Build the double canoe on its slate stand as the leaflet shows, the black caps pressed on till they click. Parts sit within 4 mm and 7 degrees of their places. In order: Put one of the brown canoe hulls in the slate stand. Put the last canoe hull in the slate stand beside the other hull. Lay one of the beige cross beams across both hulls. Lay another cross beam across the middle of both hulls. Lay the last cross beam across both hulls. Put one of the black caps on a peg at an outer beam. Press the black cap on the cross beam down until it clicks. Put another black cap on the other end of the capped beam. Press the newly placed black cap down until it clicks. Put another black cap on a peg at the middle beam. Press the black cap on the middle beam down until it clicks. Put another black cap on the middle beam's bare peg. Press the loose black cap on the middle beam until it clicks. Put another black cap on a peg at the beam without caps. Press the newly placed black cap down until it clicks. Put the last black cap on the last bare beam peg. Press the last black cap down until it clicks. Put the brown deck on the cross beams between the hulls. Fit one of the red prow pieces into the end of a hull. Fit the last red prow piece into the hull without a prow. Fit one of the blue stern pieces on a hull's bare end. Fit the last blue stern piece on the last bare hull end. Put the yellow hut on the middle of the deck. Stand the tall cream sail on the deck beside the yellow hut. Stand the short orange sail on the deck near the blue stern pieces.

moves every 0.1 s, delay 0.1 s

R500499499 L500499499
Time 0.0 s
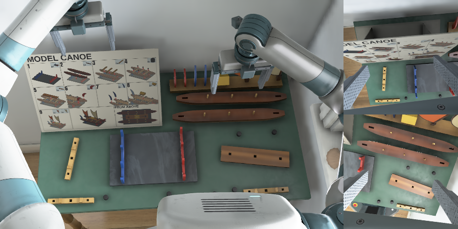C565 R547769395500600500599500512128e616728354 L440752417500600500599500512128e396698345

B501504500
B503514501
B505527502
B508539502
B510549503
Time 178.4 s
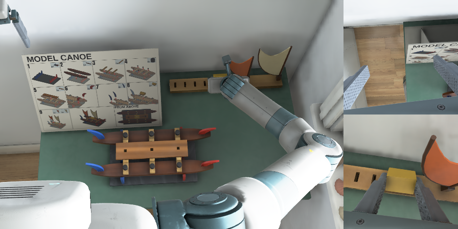C565 R544829435497582557600500505053e585737330 L379752419500600500599500514128e337698346

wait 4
R499494499
R499489499
R499484499
R499484499
R499489499
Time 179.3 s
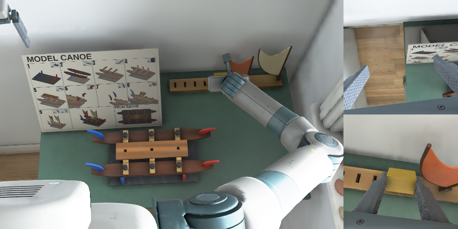C565 R544826435497582557600500505053e586736329 L379752419500600500599500514128e337698346

R499493499
R494493499
R487490498
R478485496
R471482492
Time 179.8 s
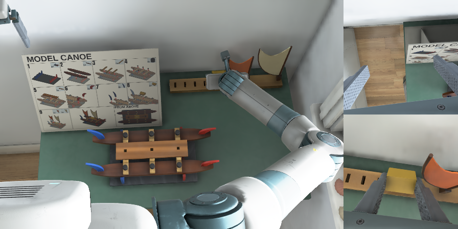C565 R540822435497582557600500505053e586735330 L379752419500600500599500514128e337698346

R466482481
R465483470
R464485458e502506490
R464485452e502507488
R463486449e500509488
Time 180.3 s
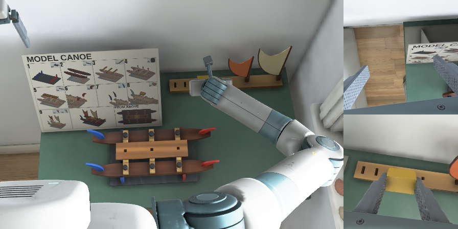C565 R525815422497582557600500505053e587737326 L379752419500600500599500514128e337698346

R463487449500501500500e498512489
R463487449e495514490
R463487449e492515491
R463487448
R463487449
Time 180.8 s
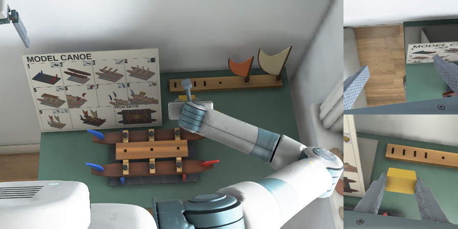C565 R509810400497582557600500505053e585743321 L379752419500600500599500514128e337698346

R463487448
R463488449
R463490448
R464492449e474526492
R467494453
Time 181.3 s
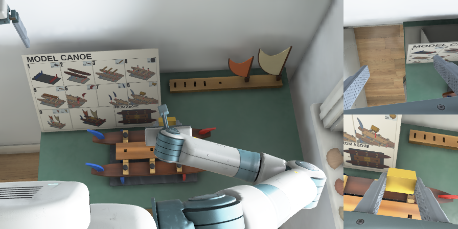C565 R493805378497582557600500505053e576754316 L379752419500600500599500514128e337698346

R471497459
R478499468
R485500478
R492500488
hold
